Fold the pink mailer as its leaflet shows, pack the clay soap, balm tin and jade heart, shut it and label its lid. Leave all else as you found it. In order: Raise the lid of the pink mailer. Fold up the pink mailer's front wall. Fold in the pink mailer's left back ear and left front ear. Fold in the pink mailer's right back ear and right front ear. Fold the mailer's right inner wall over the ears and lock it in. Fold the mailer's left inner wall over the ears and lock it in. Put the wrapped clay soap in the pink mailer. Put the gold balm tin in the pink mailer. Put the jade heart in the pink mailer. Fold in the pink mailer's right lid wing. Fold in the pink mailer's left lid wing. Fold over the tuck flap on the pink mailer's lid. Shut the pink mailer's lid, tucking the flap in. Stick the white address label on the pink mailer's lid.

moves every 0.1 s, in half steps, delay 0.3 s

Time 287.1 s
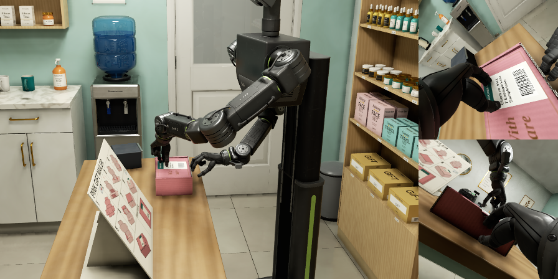C519 R490685686432570476430429493023t512521605i519557606m505558605r491534555l482533550e572633752 L461674681504599491539490409044t513489605i520432605m505433605r492466555l482467550e510616603

L588498495i500500501
L545482464
L491474443
L438476440
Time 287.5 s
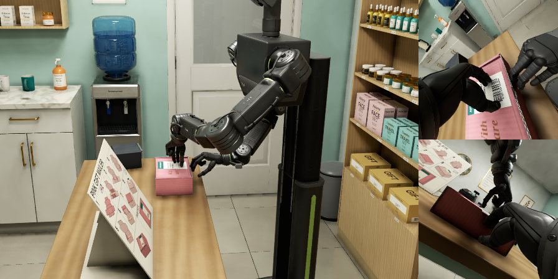C519 R490685685432570476430429493023t512521605i519557606m505558605r491534555l482533550e572633752 L477674683503600491539490409044t513489605i520432605m505433605r492466555l482467550e516620598

L404486452m500501500
L385496465
L399506476
L432518484
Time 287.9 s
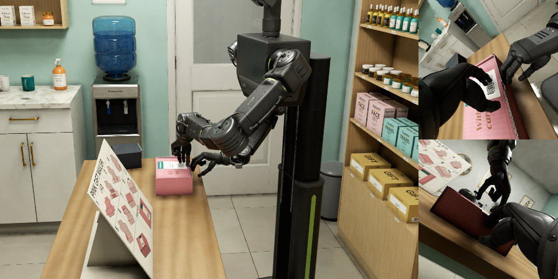C519 R490685685432570476430429493023t512521605i519557606m505557605r491534555l482533550e572633752 L475671675504599490539490409045t513489605i520432606m505432606r492466555l482467550e515616592

L482524492
L534518500
L572510504
L596510508i500500499e534516465
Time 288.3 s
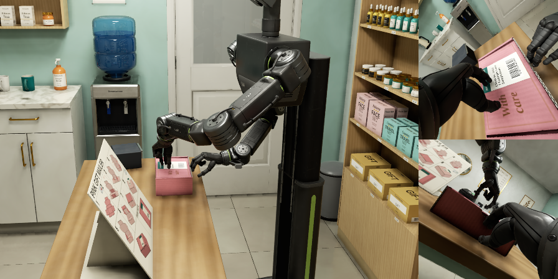C519 R490685686432570476430429493023t512521605i519557606m505557605r491534555l482533550e572633752 L460673671505599490539489408045t513489605i520432606m505432606r492466555l482467550e511614596

L606508509i501500499m500499500
L608508510
L594496507
L565476502m501498501
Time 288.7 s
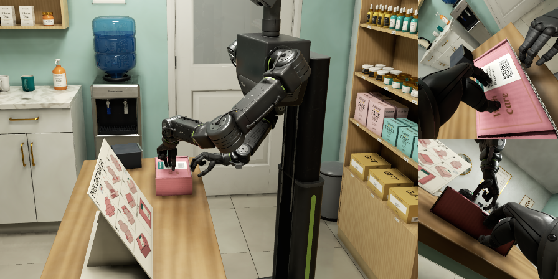C519 R490685685432570476430429493023t512521605i519557606m505557605r491534555l482533550e572633752 L470674671503600491539490409044t513489605i519433605m505433605r492466555l482467550e516616592

L535454490
L517440472
L513434454m500501500
L517434436
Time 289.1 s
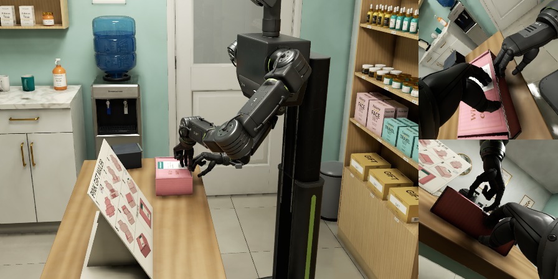C519 R490685685432570476430429493023t512521605i519557606m505557605r491534555l482533550e572633752 L483672672503599490539490409045t513489605i520432605m505432605r492466555l482467550e520617587

L516444438
L512464456
hold
hold
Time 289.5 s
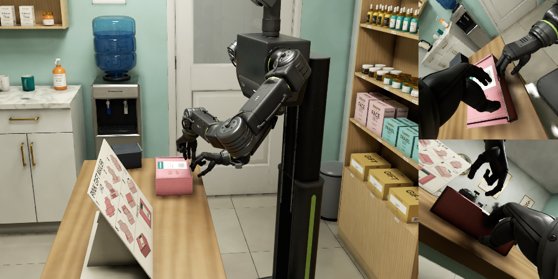C519 R490685685432570476430429493023t512521605i519557606m505557605r491534555l482533550e572633752 L485662665504599490539490409044t513489605i520432605m506432606r492466555l482467550e523612579

hold
hold
hold
hold
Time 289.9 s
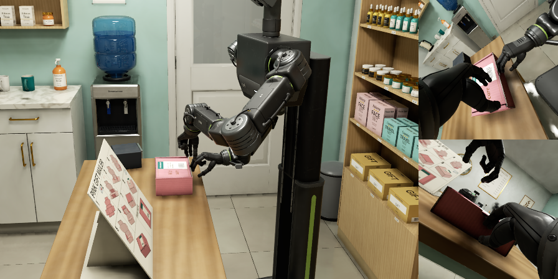C519 R490685685432570476430429493023t512521605i519557606m505557605r491534555l482533550e572633752 L486659660504599490539490409044t513489605i520432605m506433606r492466555l482467550e524610576

hold
R506500502
hold
hold
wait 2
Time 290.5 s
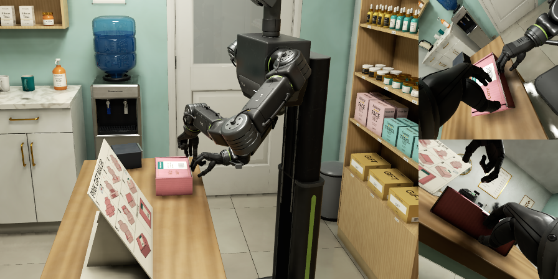C519 R490685685432570476430429493023t512521605i519557606m505557605r491534555l482533550e572633752 L486659660504599490539489409044t513489605i520432605m506433606r492466555l482467550e524610576

R533492509 L530492486
R562480522 L560486471
R574458543 L583480459
R566434561 L592480456
R554418574 L593480454
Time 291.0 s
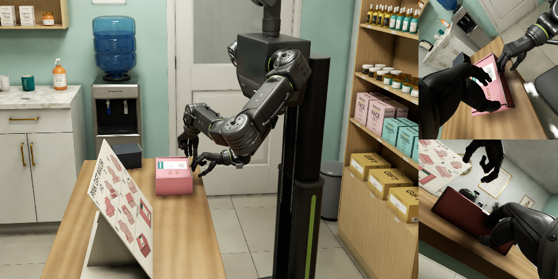C519 R493685686432570476430429493023t512521605i519557606m505557605r491534555l482533550e575631753 L488658660504599490539490409044t513489605i520432605m506433606r492466555l482467550e527610574

R545412582 L588480457
R542410583e515404591 L562486470
R539414580e489408597 L535492484
R528438557e478436575
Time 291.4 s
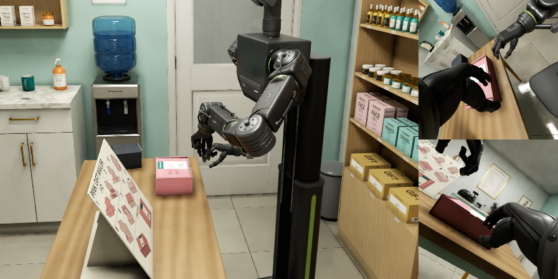C519 R504674696433570476429430493023t512521605i519557606m505557605r491534555l482533550e581618765 L502655652503599491539490409044t513489605i520432605m506433606r492466555l482467550e538607565

R513466532e482466543
Re491490514
hold
hold
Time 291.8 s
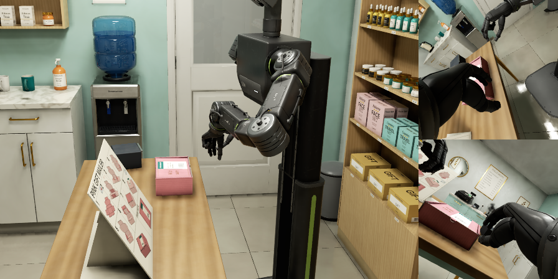C519 R510662708433570476429430493023t512521605i519557606m505557605r491534555l482533550e580606778 L508654649504599490539490409044t513489605i520432605m506433606r492466555l482467550e542606563

hold
hold
hold
hold
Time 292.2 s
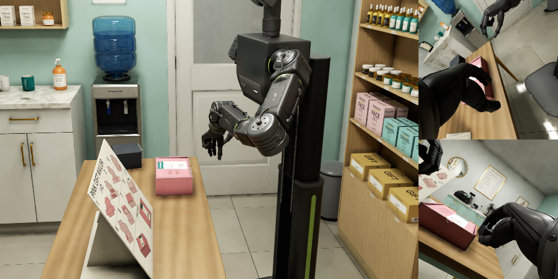C519 R510661708432570476430429493023t512521605i519557606m505557605r491534555l482533550e579606779 L508654649504599490539490409044t513489605i520432605m506433606r492466555l482467550e542606563

hold
hold
hold
hold
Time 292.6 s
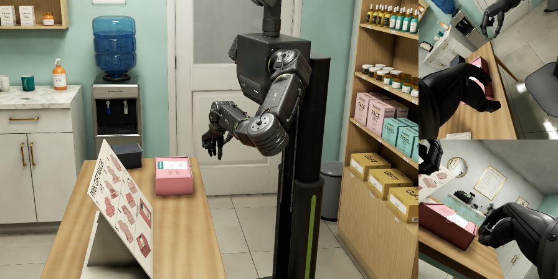C519 R510661708432570476430429493023t512521605i519557606m505557605r491534555l482533550e580606778 L508654649504599490539489409044t513489605i520432605m506433606r492466555l482467550e542606563

hold
hold
hold
hold
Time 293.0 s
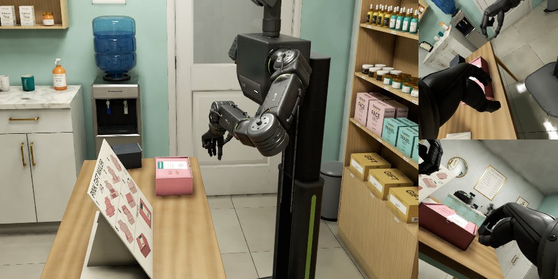C519 R510661708432570476430429493023t512521605i519557606m505557605r491534555l482533550e580606778 L508654649504599490539489409044t513489605i520432605m506433606r492466555l482467550e542606563

done
